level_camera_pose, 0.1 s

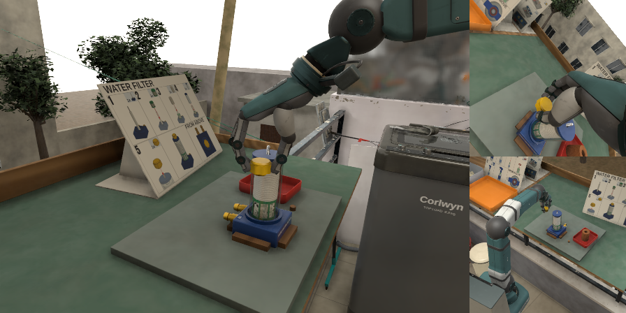R 48 169 465, 0 100 0, -96 0 27, 28, tips 15 26 124, 23 68 125, 6 69 125. Base. Camera 351, 1 32 95, 100 -4 0
R512542366500600500404500527028t500500500i500500500m500500500 B500500500

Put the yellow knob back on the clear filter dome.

R514534376500600500406500533013t502521494i499489497m500489497
